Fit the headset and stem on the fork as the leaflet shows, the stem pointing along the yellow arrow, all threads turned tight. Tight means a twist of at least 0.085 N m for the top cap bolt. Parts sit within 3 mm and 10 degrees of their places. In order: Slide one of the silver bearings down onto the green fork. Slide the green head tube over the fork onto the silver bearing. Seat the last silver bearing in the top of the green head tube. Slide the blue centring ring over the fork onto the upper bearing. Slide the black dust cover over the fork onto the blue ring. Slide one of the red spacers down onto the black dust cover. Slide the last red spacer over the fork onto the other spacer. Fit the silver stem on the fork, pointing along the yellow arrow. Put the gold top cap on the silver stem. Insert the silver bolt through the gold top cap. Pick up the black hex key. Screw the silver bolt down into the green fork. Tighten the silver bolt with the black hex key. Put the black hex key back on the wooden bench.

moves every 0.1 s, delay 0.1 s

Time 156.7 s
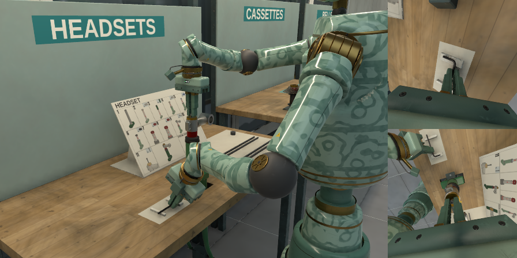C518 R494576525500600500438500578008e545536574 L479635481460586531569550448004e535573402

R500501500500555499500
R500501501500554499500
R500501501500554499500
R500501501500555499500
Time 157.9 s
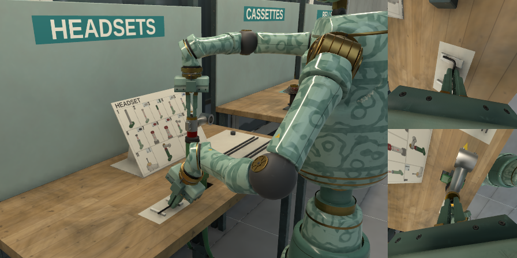C518 R493576524498600499596501473008e545516576 L479635481460586531569551448004e535573402

R503502502500554497500
R504502502500555497500
R504502502500555498500
R505503501500555498500
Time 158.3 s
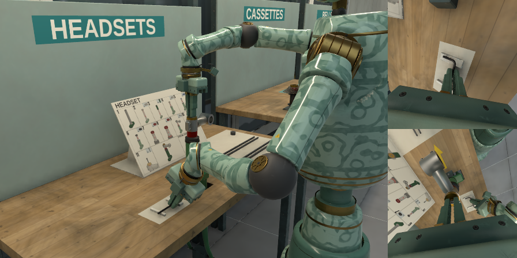C518 R493576524499600499544500410008e545510575 L479635481460586531569551448004e535573402

R505503501500554497500
R505503501500554497500
R505503500500554497500e501484489
R505503500500554498500e501486491
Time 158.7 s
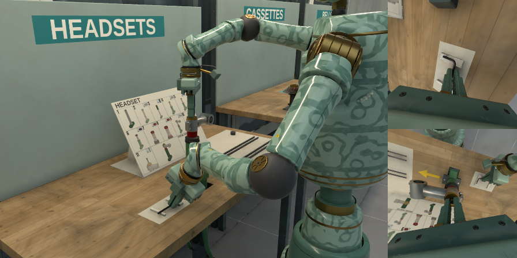C518 R493575525499600499464499407008e546503572 L479635481460586531569550448004e535573402

R505503500500555498500e501493496
R505503500500555498500e500499499
R505503500500551498513
R504503499500531498500
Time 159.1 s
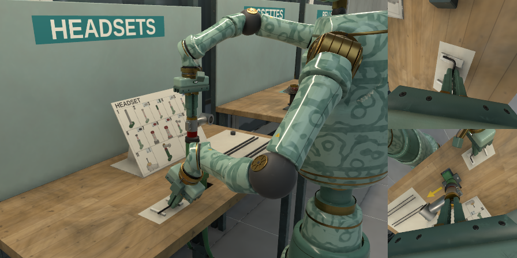C518 R493575525498600500407498464008e547500570 L479635481460586531569550448004e535572402

R503502499
R501501500500501499500
R501500500500496499500
R501499500500476500500
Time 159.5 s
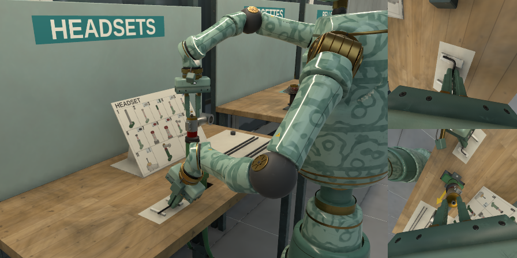C518 R494576525500600500402500482021e547500570 L479635481460586531569550448004e535573402

R500497500500455500500
R500497500500447500500
R500499500500446501500
R500500499500445501500
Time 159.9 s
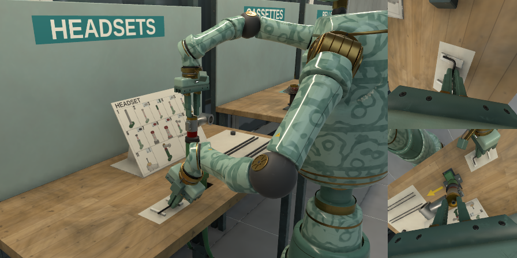C518 R494575525500600500433500425021e546506573 L479635481460586531569550448004e535573402

R500499500500445501500
R500499500500445500500
R501499500500446500500
R500499500500445501500
